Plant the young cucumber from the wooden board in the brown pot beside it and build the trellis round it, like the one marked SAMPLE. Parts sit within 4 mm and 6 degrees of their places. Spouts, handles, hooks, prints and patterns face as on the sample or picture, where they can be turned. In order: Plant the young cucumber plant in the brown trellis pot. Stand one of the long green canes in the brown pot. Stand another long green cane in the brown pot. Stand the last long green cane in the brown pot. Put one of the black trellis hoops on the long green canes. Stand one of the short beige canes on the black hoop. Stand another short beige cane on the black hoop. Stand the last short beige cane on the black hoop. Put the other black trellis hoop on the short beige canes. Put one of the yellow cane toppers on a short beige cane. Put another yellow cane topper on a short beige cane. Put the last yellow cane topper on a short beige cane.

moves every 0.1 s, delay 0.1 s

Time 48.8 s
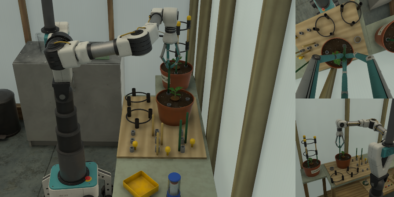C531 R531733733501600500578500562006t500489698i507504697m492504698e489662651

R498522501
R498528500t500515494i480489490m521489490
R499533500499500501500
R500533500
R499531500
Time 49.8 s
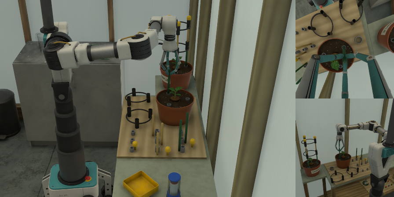C531 R531744733502600500578499562006t500491696i507504696m492506696e490667651

hold
hold
R498515499
R498518498
R497520498
R497521497
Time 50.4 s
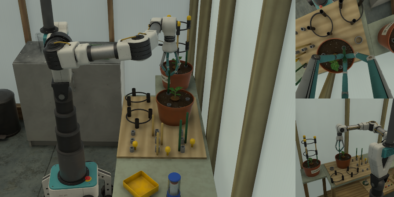C531 R531745733502600500578499562006t500491696i507505696m492506696e490668651

hold
hold
R498516498
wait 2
R498512498t500507498i489494496m510493496
R498508498t500499500i500500501m500500501
R498503498i501500500m499500500
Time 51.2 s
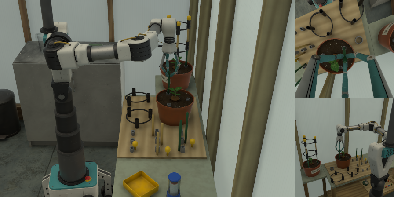C531 R531746733502600500578498562006t500491696i507505696m492506696e490669650

R498497499t500498500i501500500m499500500e499494499
R497492500t500498500i501500500m499500500e499492500
R497491500t500498500i501501500m498501500e499494499
R498489501t500489502i510506501m490505501
R499484501t500482503i517509502m483508502
